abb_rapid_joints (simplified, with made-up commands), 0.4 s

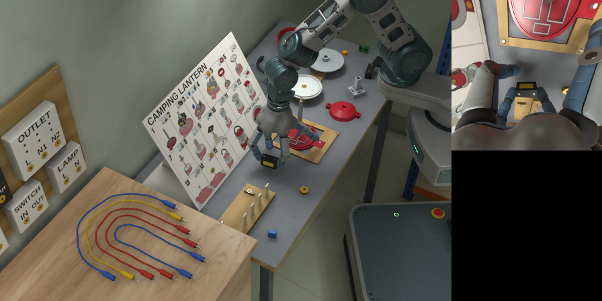R joints 26 -42 25 117 -6 34 -90, 555 52 47, 5 10 -99, -33 94 8, 53, tips 0 -30 157, 125 0 137, 0 42 158, -44 0 158. Torso joints 575. Base. Camera 673 1286 1370, 1 -68 -73, -100 2 -3
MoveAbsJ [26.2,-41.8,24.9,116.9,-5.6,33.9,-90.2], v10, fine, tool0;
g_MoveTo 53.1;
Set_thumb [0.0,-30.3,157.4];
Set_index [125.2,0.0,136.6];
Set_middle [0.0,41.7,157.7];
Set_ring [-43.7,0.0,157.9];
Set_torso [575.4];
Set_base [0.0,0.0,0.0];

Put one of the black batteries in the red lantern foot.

MoveAbsJ [26.7,-44.0,5.6,123.6,-2.2,44.8,-57.4], v300, fine, tool0;
g_MoveTo 38.5;
Set_thumb [0.0,-30.2,157.7];
Set_index [125.4,0.0,136.4];
Set_middle [0.0,34.9,156.0];
Set_ring [-36.1,0.0,156.1];
Set_base [0.2,0.0,0.0];
